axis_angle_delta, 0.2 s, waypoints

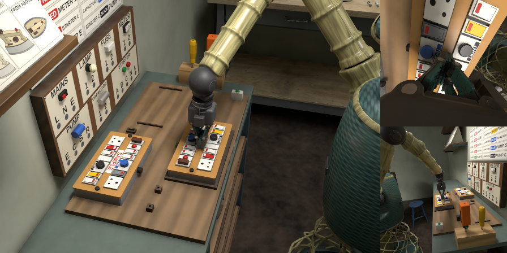R 601 -7 80, 0 0 -100, -100 -3 0, 0. Camera 329 1011 965, 23 -75 -62, -96 -29 -1

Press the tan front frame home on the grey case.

position: -0.1 0.1 -0.5
